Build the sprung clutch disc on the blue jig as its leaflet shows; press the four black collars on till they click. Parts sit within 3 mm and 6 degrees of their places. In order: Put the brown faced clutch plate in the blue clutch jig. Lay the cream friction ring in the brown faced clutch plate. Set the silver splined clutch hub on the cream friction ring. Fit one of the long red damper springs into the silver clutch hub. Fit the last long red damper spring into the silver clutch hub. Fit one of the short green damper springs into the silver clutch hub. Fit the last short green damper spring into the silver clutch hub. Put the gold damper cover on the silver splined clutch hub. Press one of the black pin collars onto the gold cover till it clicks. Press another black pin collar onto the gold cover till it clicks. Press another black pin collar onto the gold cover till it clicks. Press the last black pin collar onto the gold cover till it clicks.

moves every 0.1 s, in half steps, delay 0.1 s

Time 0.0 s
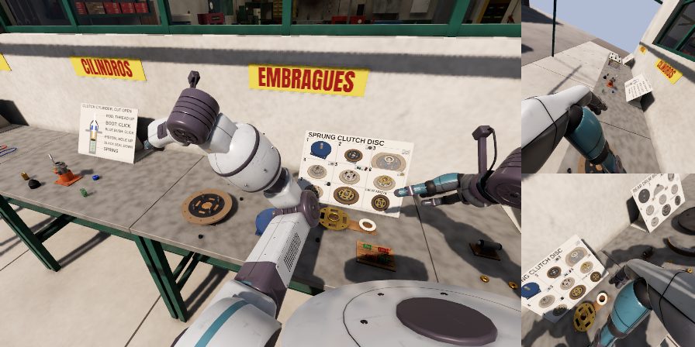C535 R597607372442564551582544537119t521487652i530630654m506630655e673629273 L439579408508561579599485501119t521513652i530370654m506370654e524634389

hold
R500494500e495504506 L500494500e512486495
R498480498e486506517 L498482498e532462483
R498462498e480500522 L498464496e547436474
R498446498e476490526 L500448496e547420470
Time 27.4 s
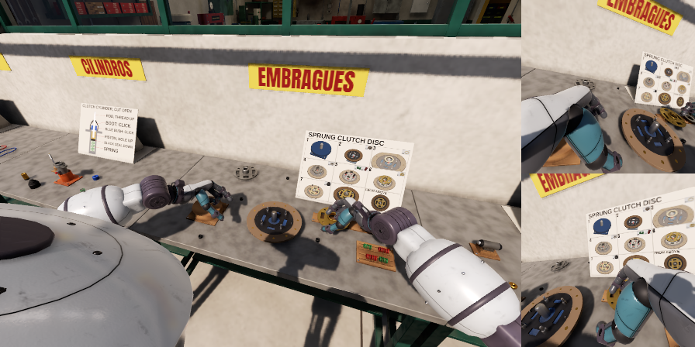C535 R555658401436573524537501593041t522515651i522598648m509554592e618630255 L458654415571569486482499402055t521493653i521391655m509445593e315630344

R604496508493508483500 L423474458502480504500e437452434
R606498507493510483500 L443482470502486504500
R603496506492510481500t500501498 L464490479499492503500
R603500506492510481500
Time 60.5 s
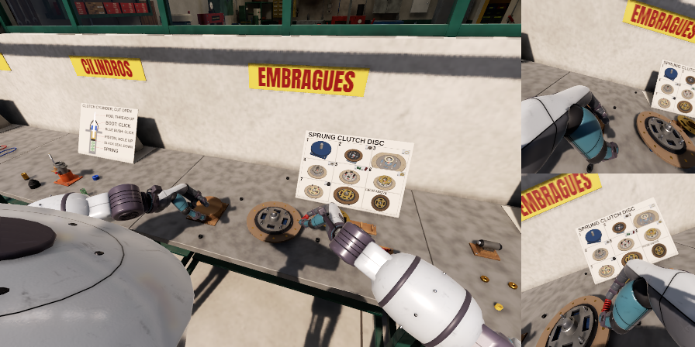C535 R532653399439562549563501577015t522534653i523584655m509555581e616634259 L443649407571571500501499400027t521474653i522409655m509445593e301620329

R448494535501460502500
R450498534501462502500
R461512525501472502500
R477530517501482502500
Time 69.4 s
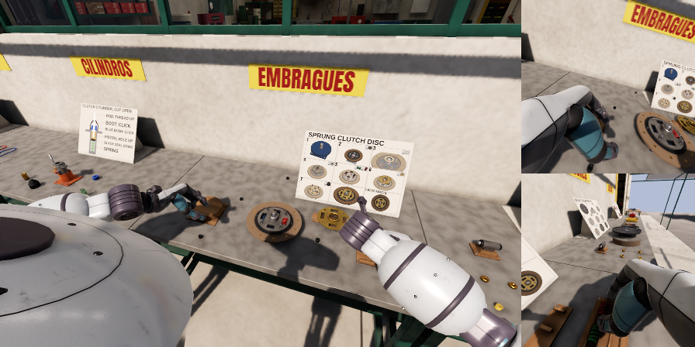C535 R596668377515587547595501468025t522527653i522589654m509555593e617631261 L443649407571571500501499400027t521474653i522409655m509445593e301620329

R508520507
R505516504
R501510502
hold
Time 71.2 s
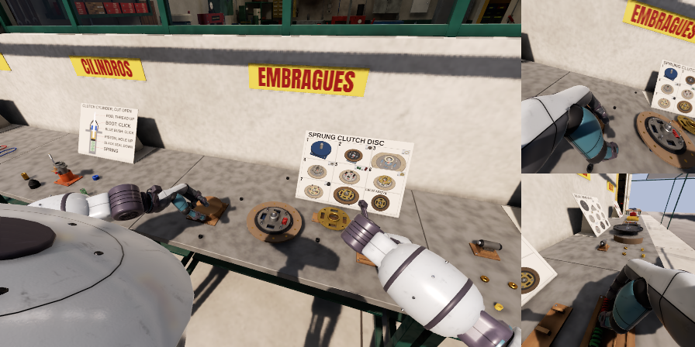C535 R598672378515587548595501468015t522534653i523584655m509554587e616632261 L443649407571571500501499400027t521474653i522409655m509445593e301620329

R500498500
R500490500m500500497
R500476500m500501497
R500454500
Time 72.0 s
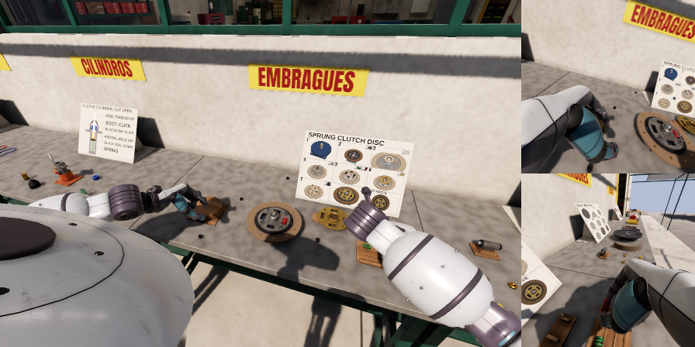C535 R598658379515587548595501469016t521533653i523584655m509555581e617628263 L443649407571571500501499400027t521474653i522409655m509445593e301620329

R448442521486480494500e492488552
R430464531482474492500e491474564
R424482532479470491500e493458563
R420494532478468489500e491456564
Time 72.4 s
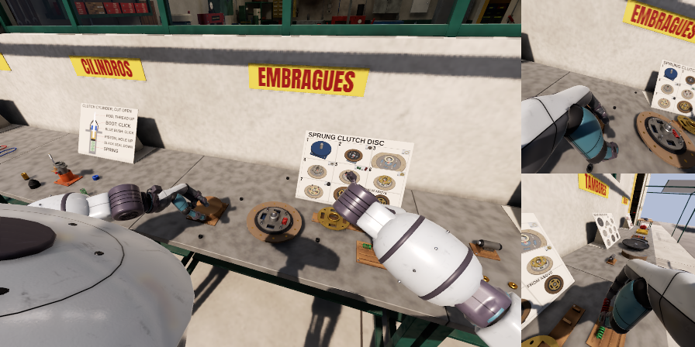C535 R587648383513590541599493484016t521533653i523584655m509555581e616625271 L443649407571571500501499400027t521474653i522409655m509445593e301620329

R420496532478466489500e486458567
R418498533479466491500e483464566
R416500534479468491500e480466568
R418498533479468491500e477470567
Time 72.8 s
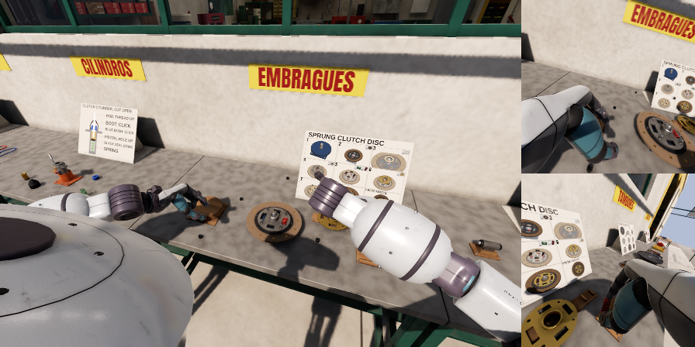C535 R570647389512595530598485508016t521533653i523584655m509555581e614616285 L443649407571571500501499400027t521474653i522409655m509445593e301620329

R418498533477468492500e472474570
R418500533477466492500e470478566
R415500532479466491500e466466568
R415498532479466491500e463444570
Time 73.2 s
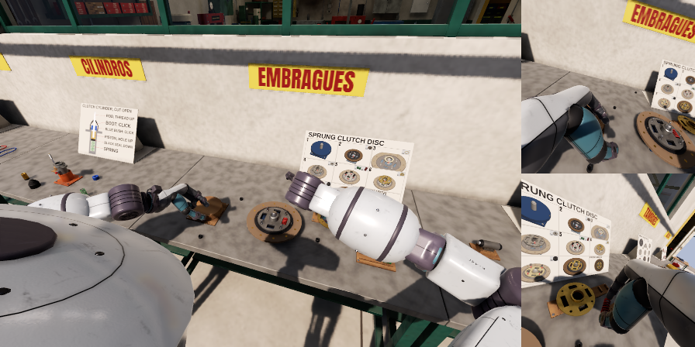C535 R554648395514598517592481533016t521533653i523584655m509555581e608611299 L443649407571571500501499400027t521474653i522409655m509445593e301620329

R416498534479468491500e464428567
R416496534479468491500e458422566
R415498532479468491500e453418564
R415498532479466491500e447418562
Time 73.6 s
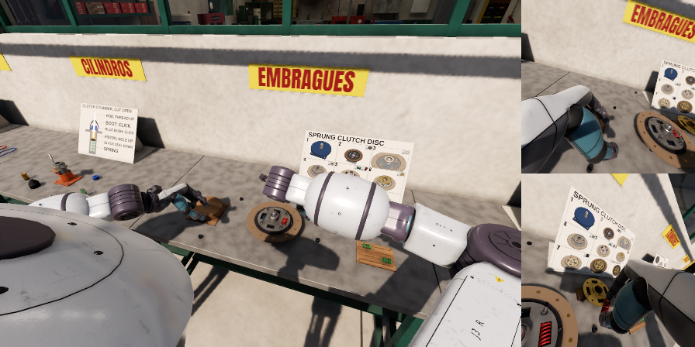C535 R537647401519598507581481556016t521533653i523584655m509555581e600598313 L443649407571571500501499400027t521474653i522409655m509445593e301620329

R415500532479466491500e438418563
R415498532479468491500e440438557
R415496532479468491500e439460556
R417500531479468491500e440480553
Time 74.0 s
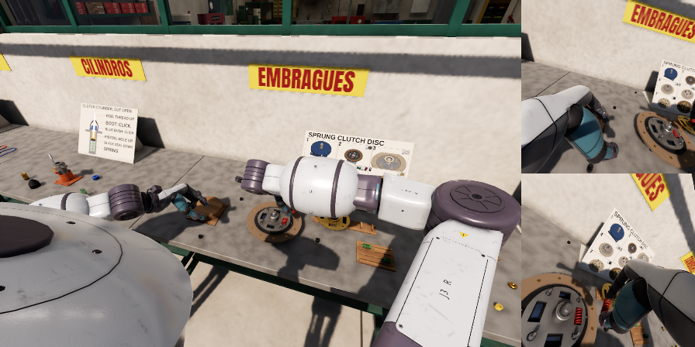C535 R520647406526597497565485575016t521533653i523584655m509555581e588583326 L443649407571571500501499400027t521474653i522409655m509445593e301620329

R417504531479468491500e439488551
R415496532479468491500
R416502529479468491500
R427516526483472493500
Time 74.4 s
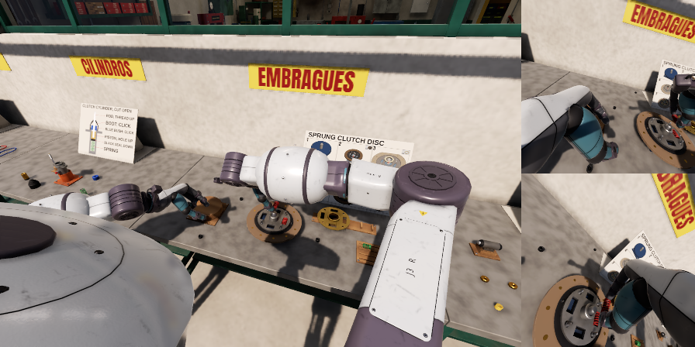C535 R504647412534593489545494589016t521533653i523584655m509555581e574579337 L443649407571571500501499400027t521474653i522409655m509445593e301620329

R445528520488478495500e455508531
R470540512492486498500e474512519 Le500506500
R488542504e487518509
R498538501e496516505
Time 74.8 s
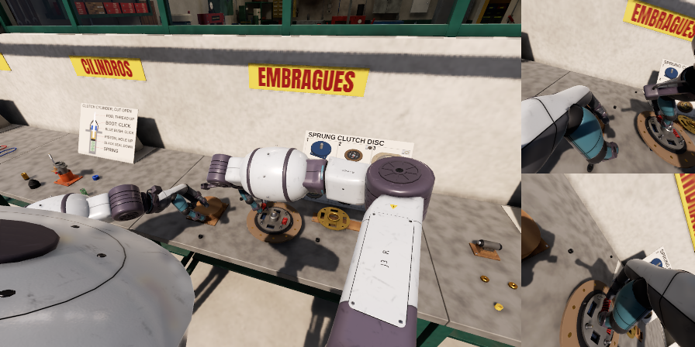C535 R494653416540591486533501594016t521533653i523584655m509555581e564581344 L443649407571571500501499400027t521474653i522409655m509445593e301621329

R500536500e497516504
R501528497e501516502
Re500502500
hold
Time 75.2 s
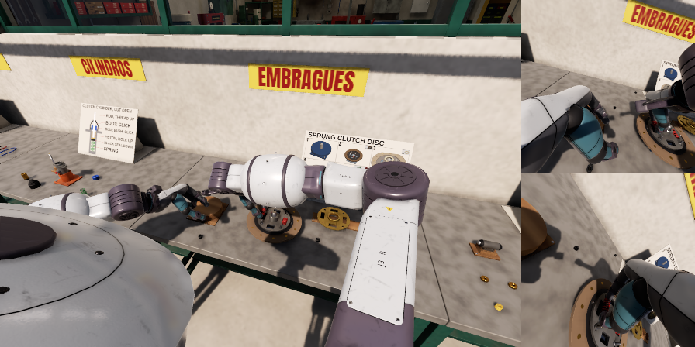C535 R494659416539591486533500594016t521533653i523584655m509555581e564584345 L443649407571571500501499400027t521474653i522409655m509445593e301620329

hold
hold
hold
hold
hold
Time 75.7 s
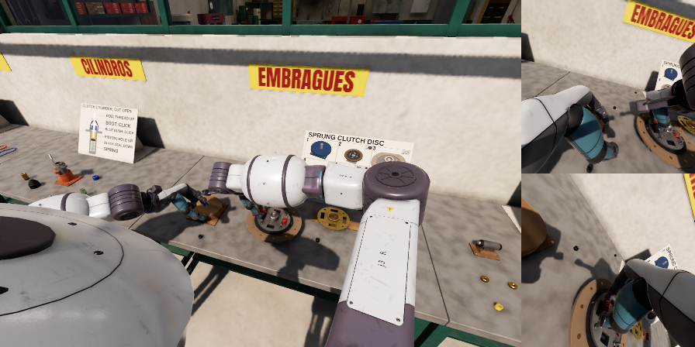C535 R494659416539591486533500594016t521533653i523584655m509555581e564584345 L443649407571571500501499400027t521474653i522409655m509445593e301620329

Rt502505499i501495499
hold
hold
R500504500502502499500
R502508499
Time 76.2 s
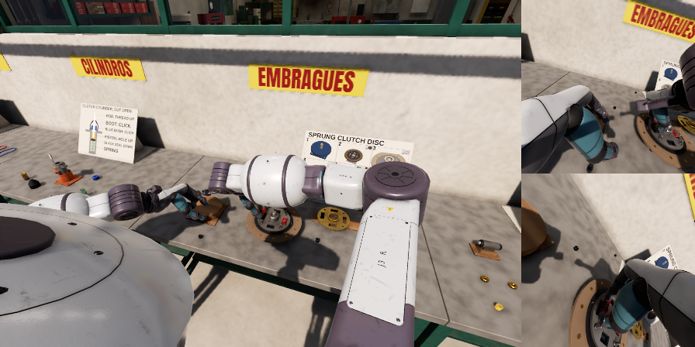C535 R494659416539591486533500594016t523533653i523584655m509555581e564584345 L443649407571571500501499400027t521474653i522409655m509445593e301620329

R502512499502504499500
R502510499
R500510500
R500508500
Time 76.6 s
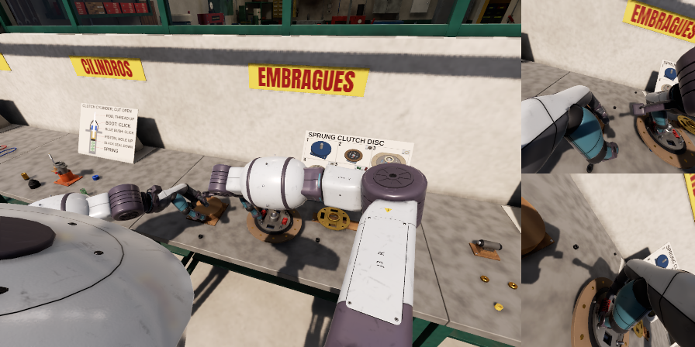C535 R494661415539591486535499594016t523533653i523584655m509555581e563585345 L443649407571571500501499400027t521474653i522409655m509445593e301620329

hold
R499502498
Rt499504499i500496499
Rt499503499i500497499m500500501
Rm500500502
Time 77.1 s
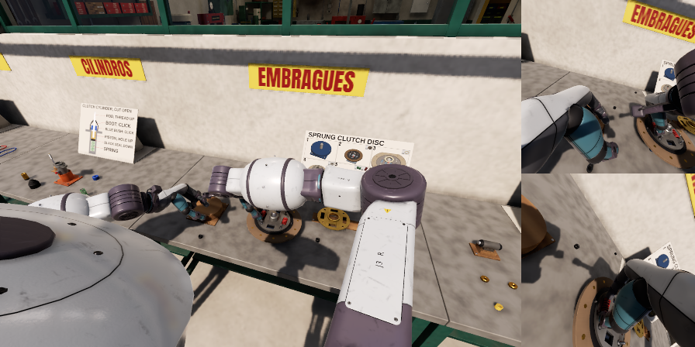C535 R494662415539591486535499594015t522534653i523584655m509555581e563585345 L443649407571571500501499400027t521474653i522409655m509445593e301620329

Rm500499503
Rt500502500i500498500
Rt500501500i500499500m500500499
Rt500499500i500501500
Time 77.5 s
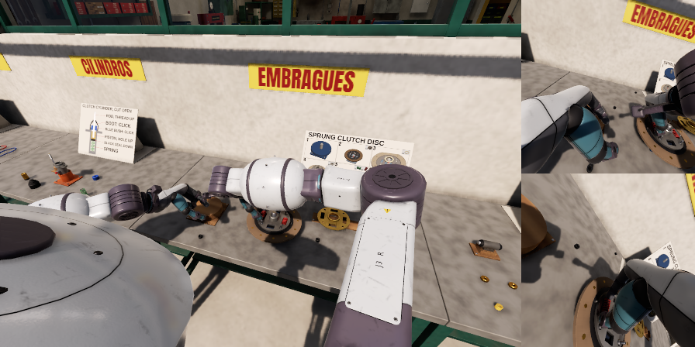C535 R494662415539591486535499594016t522533653i523584655m509554584e563586345 L443649407571571500501499400027t521474653i522409655m509445593e301620329

hold
Rt500498500
Rt500498500i500501500
hold
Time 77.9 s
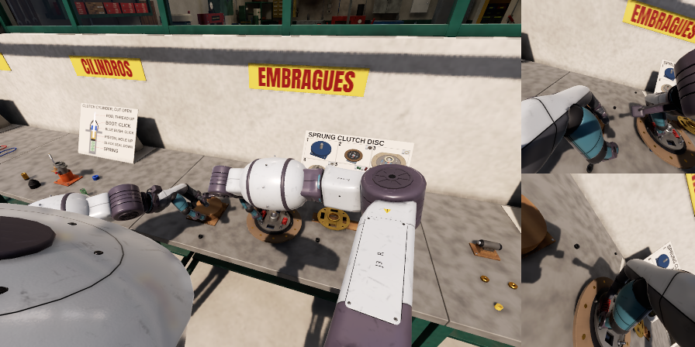C535 R494662415539591486535499594017t522533653i522586655m509555582e563586345 L443649407571571500501499400027t521474653i522409655m509445593e301620329

Rt500497500
hold
hold
R500500500t500497501
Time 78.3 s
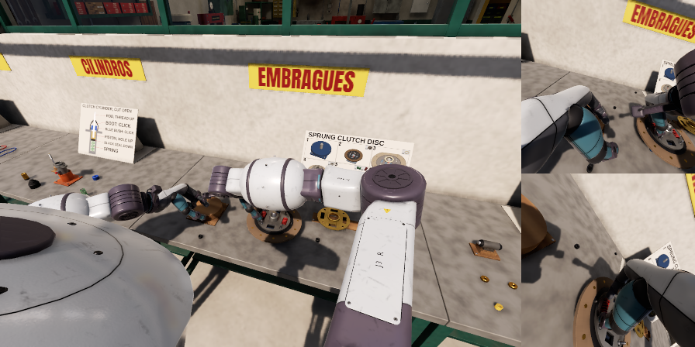C535 R494662415539591486535499594018t522532653i523586655m509555582e563586345 L443649407571571500501499400027t521474653i522409655m509445593e301620329

R498496501
R496494502t500497501
R496494502
Ri500499500
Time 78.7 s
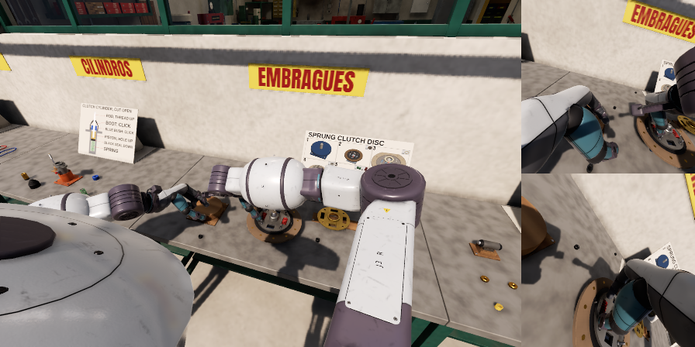C535 R494661416539591486535499594021t522530653i522587655m509555582e563585345 L443649407571571500501499400027t521474653i522409655m509445593e301620329

Rm500499505
Rm500500507
Ri500501500m500500508
Ri500501500m500500506
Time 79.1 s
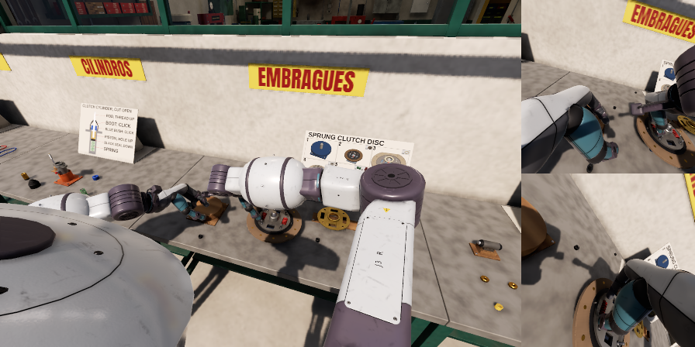C535 R494661416539591486535499594020t522529654i523586655m509554587e563585345 L443649407571571500501499400027t521474653i522409655m509445593e301620329

Rm499500503
Rm499500502
hold
Rm500500501
Rm500500501
hold
R500498500t500502500i500498500
R500482500
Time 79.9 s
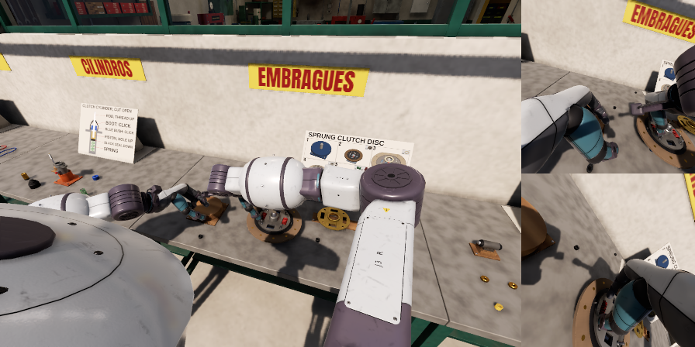C535 R494661416539591486535499594021t522529654i523587655m508554593e563585345 L443649407571571500501499400027t521474653i522409655m509445593e301620329

R504462498503502501500
R517448493506508503500t499500500
R535448485510516506500e532472476
R556466477515524508500
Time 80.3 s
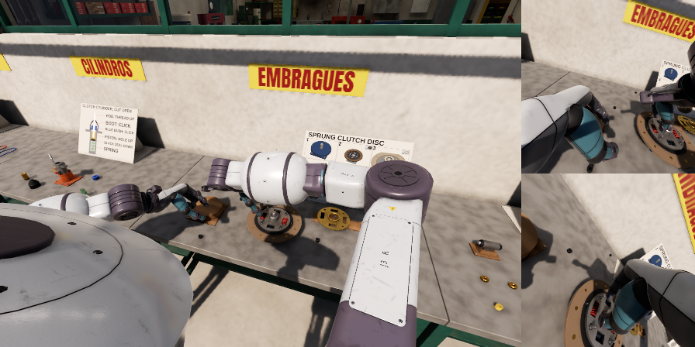C535 R495654415538592488538497592018t522531654i523585655m508554593e565583344 L442649407571571500501499400027t521474653i522409655m509445593e301620329

R569488472518528508500
R575512466521532509500
R574510469521534509500e560514459
R572508468521534509500e550486457 Le499504503
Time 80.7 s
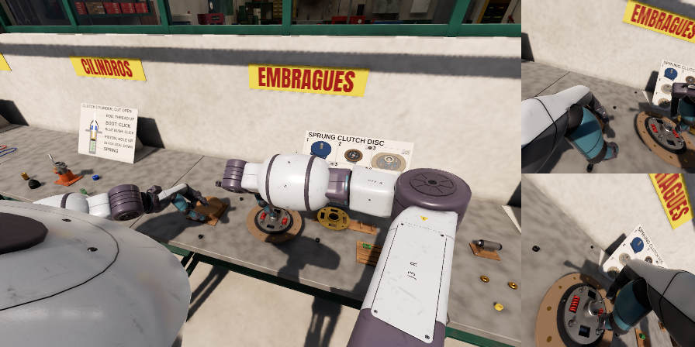C535 R509651409529595494556488582019t521531654i523585655m508554593e576583337 L443649407571571500501499400027t521474653i522409655m509445593e301619329

R572506468521532509500e547482457
R572498470522532511500e548488454 L498494501
R575510466520534512500
R574508469521534509500e549508451
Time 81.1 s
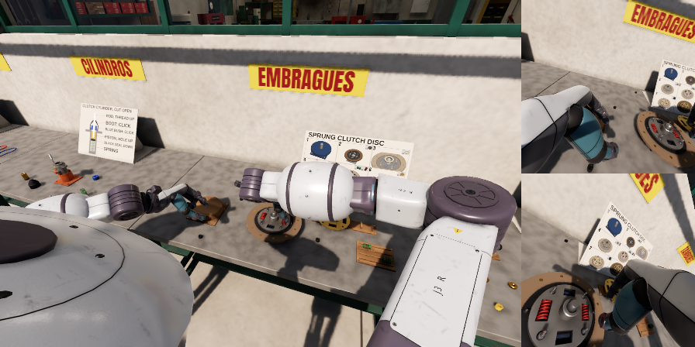C535 R523653403521598502574482565019t521531654i523585655m508554593e586581327 L442649407571571500501499400027t521474653i522409655m509445593e301621329

R572508470521532509500e542490452
R572508468521532509500e541488450
R571508467521534509500e546506446
R571506467521534509500e542520448
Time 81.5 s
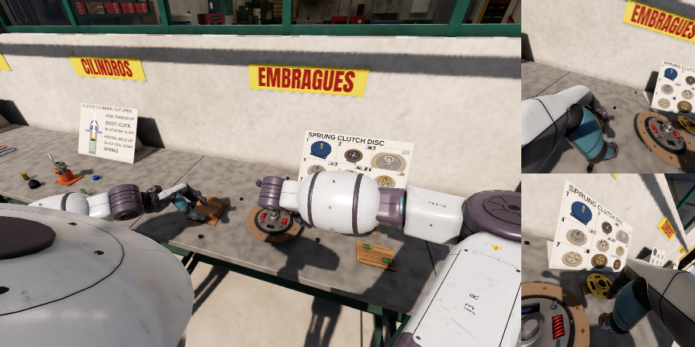C535 R537654398516598513588480543019t521531654i523585655m508554593e596581317 L442649407571571500501499400027t521474653i522409655m509445593e301620329

R572506468522532511500e542522443
R573510467520532512500e539526442
R573508467520532512500e539522438
R572508468521534509500e535520443
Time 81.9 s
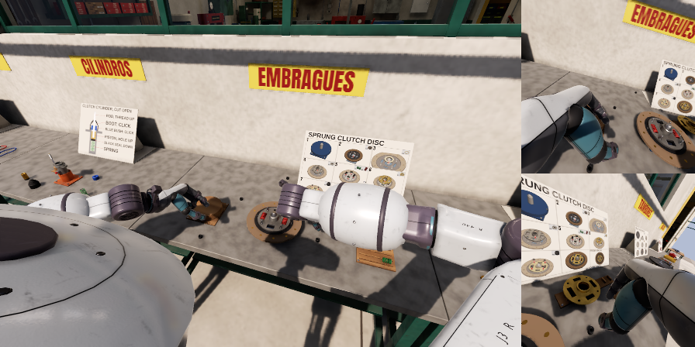C535 R552656392512596524597483519019t521531654i523585655m508554593e605586305 L443649407571571500501499400027t521474653i522409655m509445593e301620329

R572506468521534509500e532520442
R570514465521532509500e531526440
R572506468522532511500e529520436
R569508467522532511500e528516437
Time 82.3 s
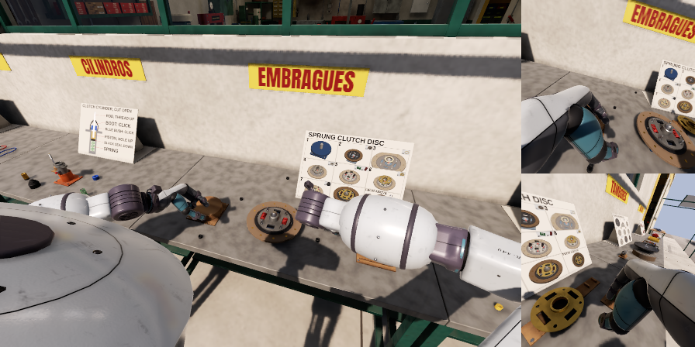C535 R566657386512592536599490494019t521531654i523585655m508554593e612590293 L443649407571571500501499400027t521474653i522409655m509445593e301620329

R568510470521532509500e525514441
R561524474518528508500e520526448
R552534483514524506500e512532464
R533544494509516504500
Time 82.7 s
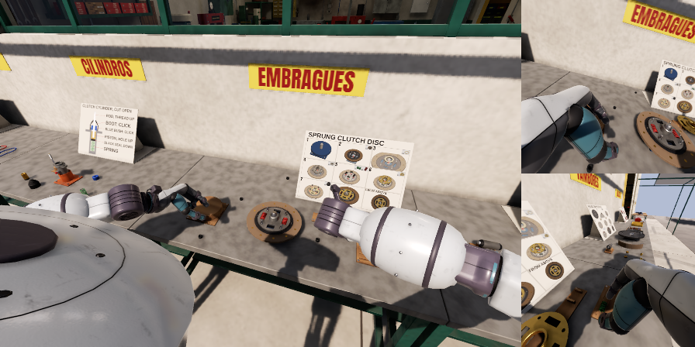C535 R579660381514588546596499473019t521531654i523585655m508554593e617594281 L443649407571571500501499400027t521474653i522409655m509445593e301620329

R514540501
R500526504500500500500
hold
hold
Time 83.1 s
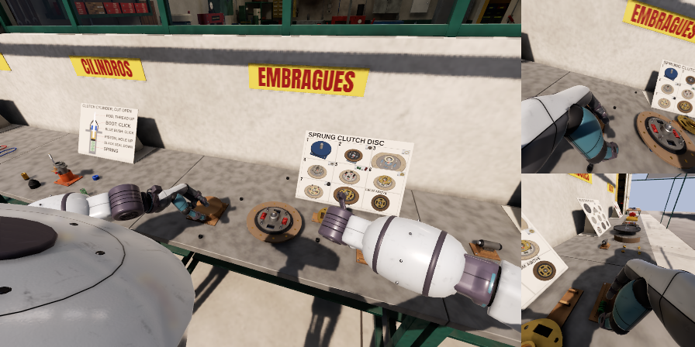C535 R582667381515587548595501468019t521531654i523585655m508554593e618599279 L443649407571571500501499400027t521474653i522409655m509445593e301620329

hold
hold
hold
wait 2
R509508504
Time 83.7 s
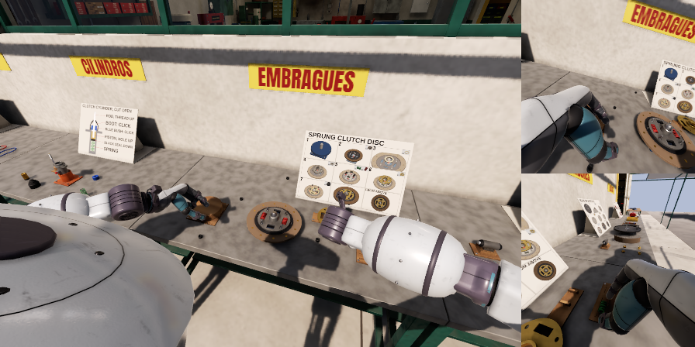C535 R582667381515587547595501468019t521531654i523585655m508554593e618598279 L443649407571571500501499400027t521474653i522409655m509445593e301620329

R517514507
R518520508
R512522509
R507520508
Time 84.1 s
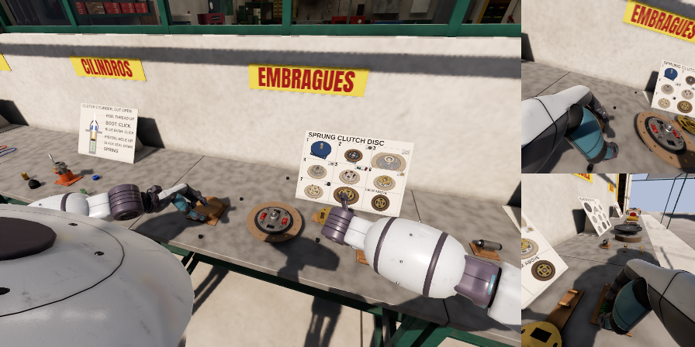C535 R585669382515587547595501468019t521531654i523585655m508554593e618599278 L443649407571571500501499400027t521474653i522409655m509445593e301620329

R503516505
R501508502
R500504500
hold
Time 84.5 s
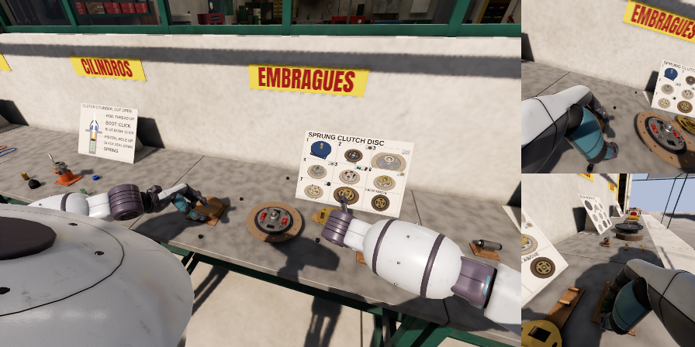C535 R585672383515587547595501468019t521531654i523585655m508554593e617601279 L443649407571571500501499400027t521474653i522409655m509445593e301620329

hold
Rt500504500i500496500
Rt500508500i500493500
Rt500506500i501490500
Rt500505500i501494500
Rt500502499i500498499
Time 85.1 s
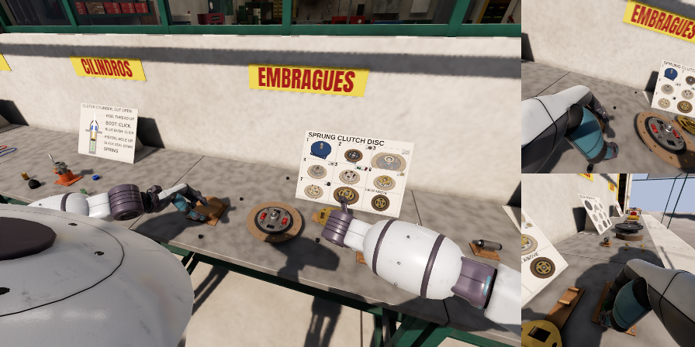C535 R585672383515587547595501468011t521536654i523580655m508554593e617601279 L443649407571571500501499400027t521474653i522409655m509445593e301620329

Rt501506498i501496498m500500498
Rt501507498i501495498m500499496
hold
Rm500500496
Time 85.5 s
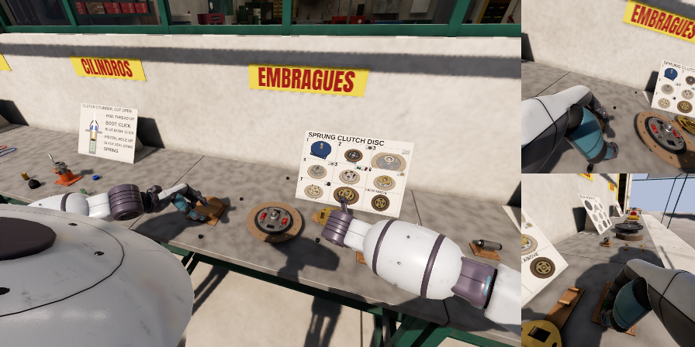C535 R585672383515587547595501468009t521537653i524579655m508554591e617601279 L443649407571571500501499400027t521474653i522409655m509445593e301620329

Ri500494499m500500496
Rm500500496
Rm500500496
hold
